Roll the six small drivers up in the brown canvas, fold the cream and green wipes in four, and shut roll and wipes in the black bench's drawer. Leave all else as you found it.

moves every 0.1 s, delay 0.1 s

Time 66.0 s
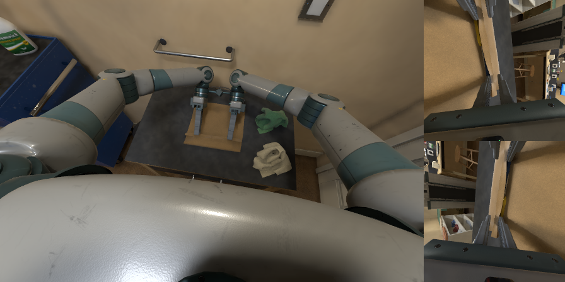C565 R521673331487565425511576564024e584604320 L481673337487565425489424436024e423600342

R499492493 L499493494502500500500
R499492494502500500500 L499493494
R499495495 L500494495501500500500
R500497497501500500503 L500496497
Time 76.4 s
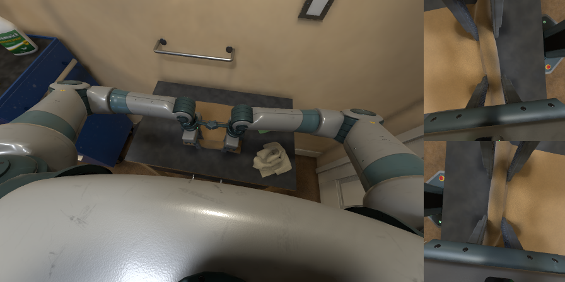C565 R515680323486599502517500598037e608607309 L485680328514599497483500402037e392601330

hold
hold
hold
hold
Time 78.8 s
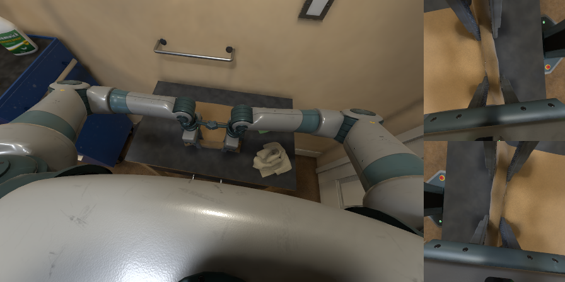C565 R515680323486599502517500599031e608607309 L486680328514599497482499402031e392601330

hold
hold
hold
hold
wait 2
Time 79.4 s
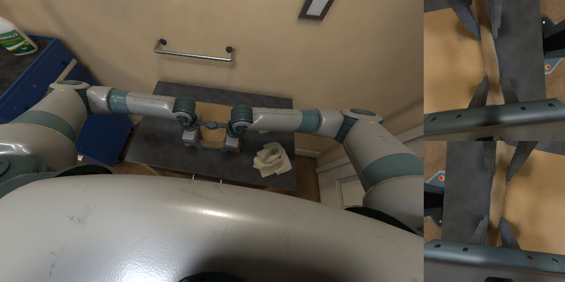C565 R515680323486599502517500598030e608607309 L486680328514599497483499402031e392601330

R500499498497500501500 L500500499497499501500
R500498498493500501500 L500499498494499502500
R500497498489499502500 L499497498489499502500
R500495498485499503500 L499496498486499503500
R500494498483500503500 L499494498484499503500
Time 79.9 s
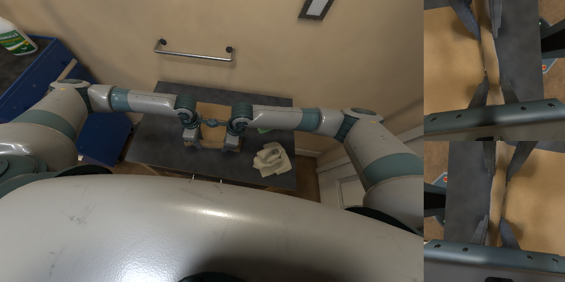C565 R515679323485599496517506598030e607606310 L485679327512599491483493402031e393600331

R500494498483500503500 L500494498483500503500
R500494498483500503500 L500493498483500503500
R500494497483500503500 L500494498483500503500
R500494497483500503500 L500494497483500503500
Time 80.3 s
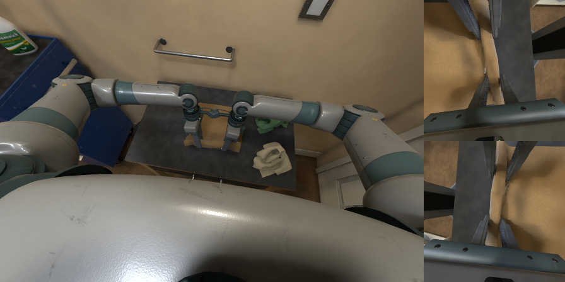C565 R514678322481595474517529594029e606605311 L485678327509595469484471406029e397598334

R500494497483500503500 L500495498483500503500
R500495498482500504500 L500494498483500503500
R500495498482500504500 L500495498483500503500
R499495498483500504500 L501495497483500503500
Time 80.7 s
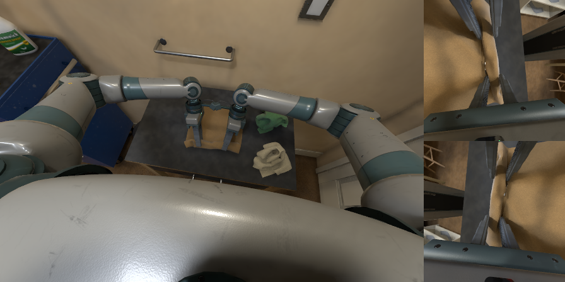C565 R514676322479588458515546588028e604605312 L485676326506588453485454412028e401599336

R499495497483500503500 L500496497483500503500
R500496497483500503500 L500496497483500503500
R500497497483500503500 L500496497483500503500
R500497497483500503500e479505506 L500496497483500503500e524507504
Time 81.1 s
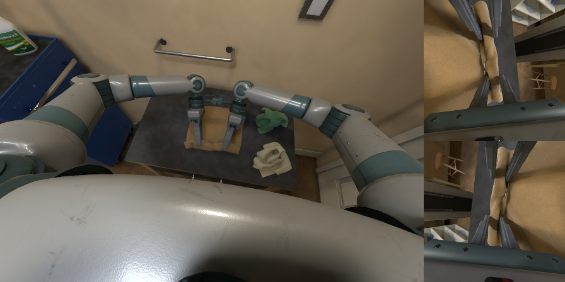C565 R514675321475575439513565575028e598608313 L485675326503575434487435425028e409602337

R500497498483500503500 L500497498483500503500e525507504
R500498498488500502500 L500498498488500502500
hold
hold
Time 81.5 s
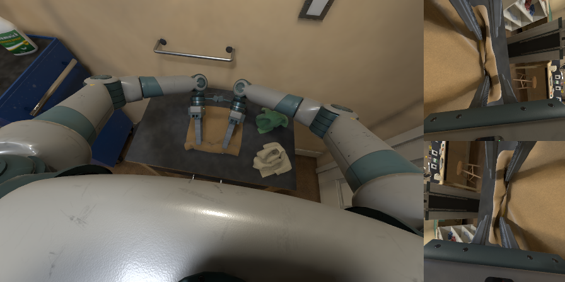C565 R514674321472562427510578562028e593609314 L485674325501562422489422438028e414603338

hold
hold
hold
hold
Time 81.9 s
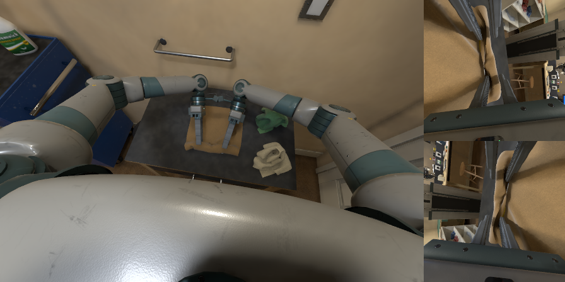C565 R514674321473562426510578561028e593609314 L485674325501562421489422438028e415603338

R501499502502500500500 L501499502502500500500
R501498504504500499505 L501498504504500499505
R502498508507500499500 L502498508507500499500
R502498510509500498500 L502498511509500498500
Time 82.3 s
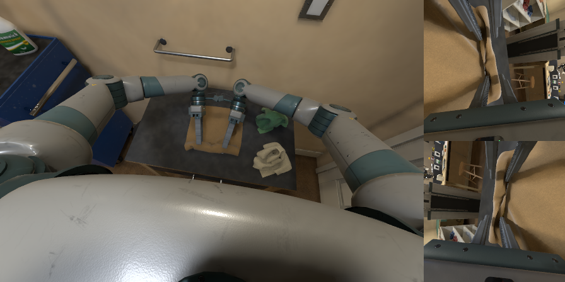C565 R514674322473564428511577563033e593608315 L485674326501564423489424436033e414602339

R502498513511500498500 L502497513511500498500
R503497514513500497500 L502496515513501498500
R505494516516499496500 L502494517516501498500
R507492518518499495500 L501492519519501499500
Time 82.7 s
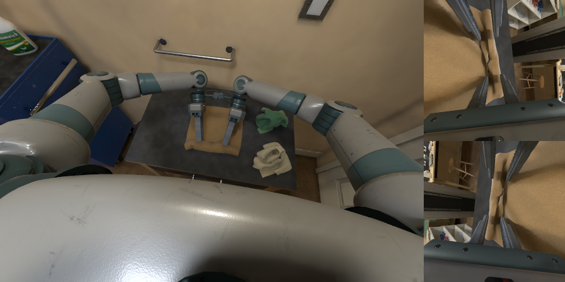C565 R515674326475572435513569571033e595606315 L486674330502572431487431428033e412600339

R508490520520499495500 L500491521521501498500
R508489522521499495497 L499490523522501498497
R509489523522499494500 L499490524522501498500
R510490526522499494500 L500489527522501499500
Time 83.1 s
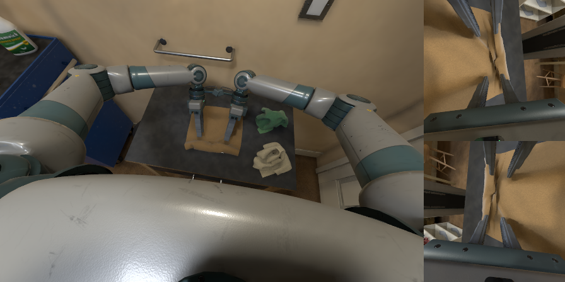C565 R518671334481587455515548587030e602598317 L485671339503588452485453413030e405593341

R511492535521499493500e505478509 L501492536522501499500e495482506
R514495545520499493500 L502495545522501500500
R516500555519499492500 L503499556520501501500
R517504561517499492500 L504503562519501502500
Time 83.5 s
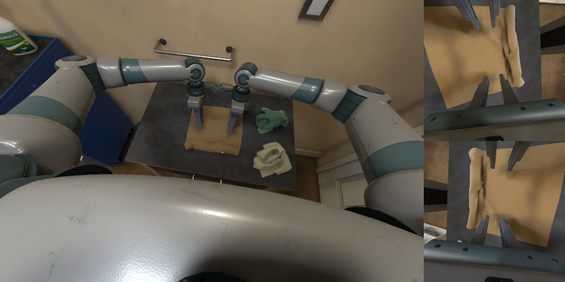C565 R521668344487596475517526595030e603593320 L486669349503596473484474405030e404588342

R517506564516499492500 L505505566518501502500
R516507562515499492500 L505508564517501502500
R513512550511499494500 L504513551513501502500
R509518534507499496500 L503519535508500501500
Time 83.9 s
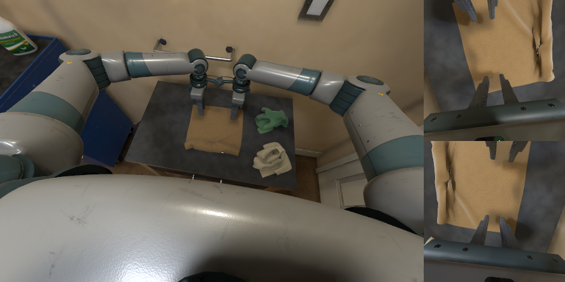C565 R526671365497600494517507598030e599589323 L487670371501600493483493402030e409586345

R505520519504500498500 L502520519e513507501
R502517510 L501517510
R501510504
L500504501
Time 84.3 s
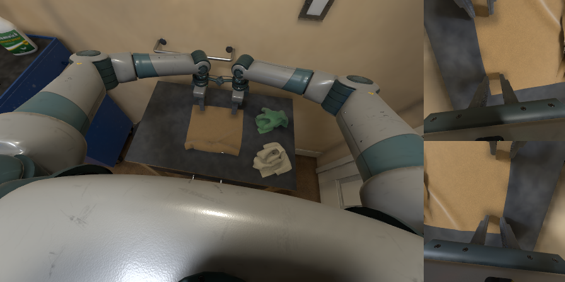C565 R529677375500600499517500599030e594591324 L488677380500600500483499401030e413588345

hold
hold
hold
R500504499 L500504497
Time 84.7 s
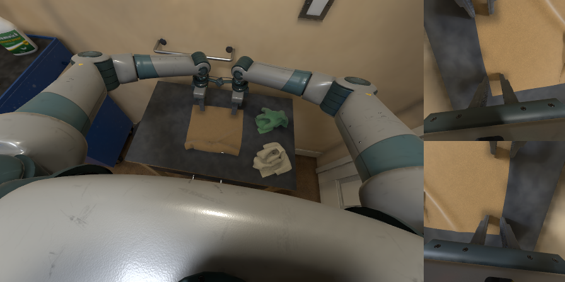C565 R529678375500600500517500599030e594591324 L488678381500600500483500401030e413588345

R500508500 L501508496
L500507496
R500504499 L500504497
L500500498
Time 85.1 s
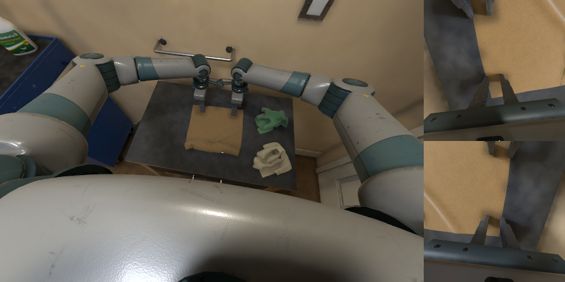C565 R529680375500600500517500599030e594593323 L488680380500600500483500401030e414590345

hold
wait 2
L500500499
R500500499 L500501499
R500502499 L500503499
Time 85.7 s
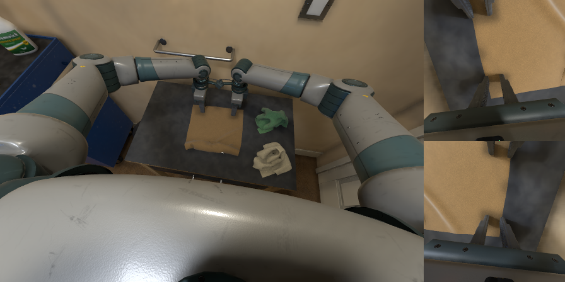C565 R529681375500600500517500599030e594593323 L488681380500600500483500401030e414590345

R500503499 L500504499
R500503499 L500505499
hold
R500503499500500501497 L500504499500500500497
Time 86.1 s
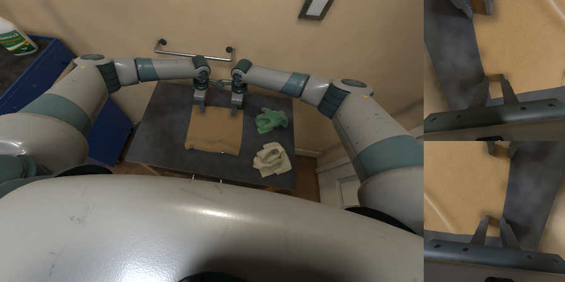C565 R529681376500600500517500599030e593593324 L488681381500600500483500401030e414590345

hold
L500504498
L500503498
R500502498500500500495 L500503498500500500495
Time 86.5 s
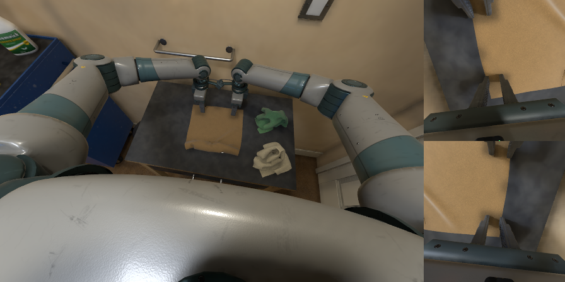C565 R529681376499600500517500599028e594593324 L488681381500600500483500401028e414590345

R500502497 L500503497
R500502497500500500495 L500503497500500500495
R500502496 L499502496
R500502496500500500495 L499502496500500500495
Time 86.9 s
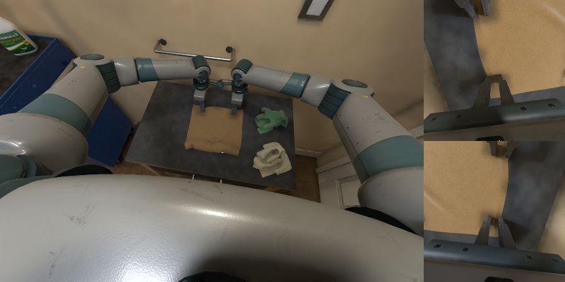C565 R529681375500600501517500599019e594593323 L488681380500600501483501401020e413590345

R500502496 L499503496
R500502496500500500496 L499503496500500500495
R500502495 L499503495
R500502496499500500497 L499503496500500500497
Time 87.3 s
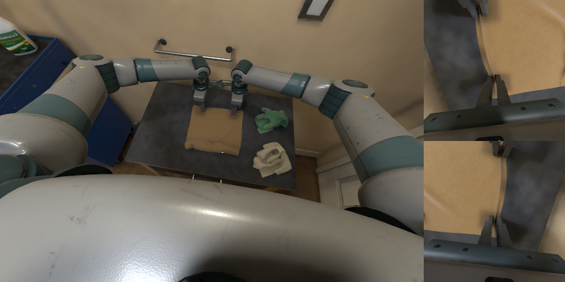C565 R529681375500600501517499599011e594593323 L488681379500600501483501401011e413590345

R500502495 L499503495
R500502496500500500495 L499503496500500501495
R500502495 L499503495
R500503495
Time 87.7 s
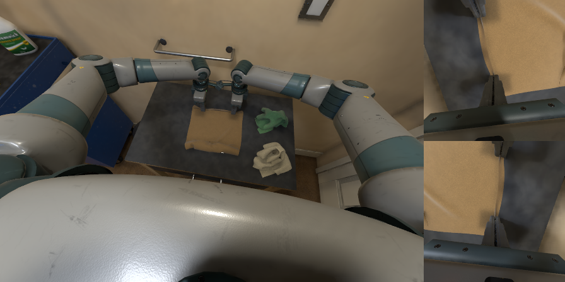C565 R528681374500600501517499598002e595593323 L488681379500600501483501401002e413590344

L499504495499500500500
hold
R500502496
L499503495
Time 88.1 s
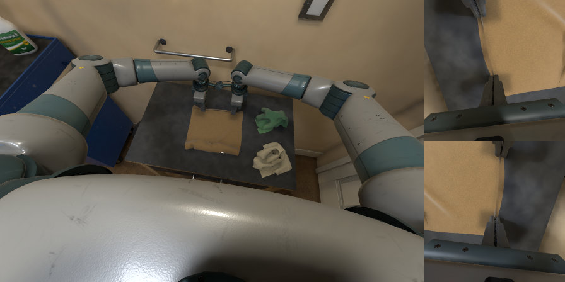C565 R528681373500600501517499598002e595593323 L488681378500600501483501401002e412591344

R500503496
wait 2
R500496494 L499497494
R499489490498500500500 L498489492
R499478487 L498478490499501501500
R498469485 L497469489
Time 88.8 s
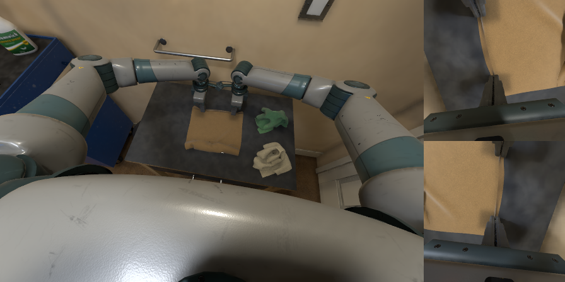C565 R528679371500600500517500598002e596592322 L487679376500600500483500401002e411589344

R498467482499499500500 L497466484
R498467479 L497466481499500500500
R498467478 L497466479
R497468477 L497468478
